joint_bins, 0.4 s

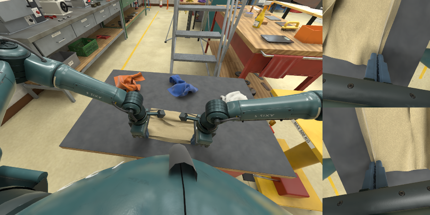R joints 88 37 -115 118 -103 60 -6, 356 -101 814, 0 13 -99, 100 0 0, 2. L joints 96 34 -124 117 -100 54 -6, 361 111 814, 1 -11 -99, -100 0 -1, 2. Torso joints 381. Base. Head 7 49. Camera 106 10 1306, 65 8 -75, 13 -99 0

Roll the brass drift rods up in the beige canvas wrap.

134 130 133 131 138 133 126 0 134 130 132 131 136 132 125 0 128 128 128 128 128 128
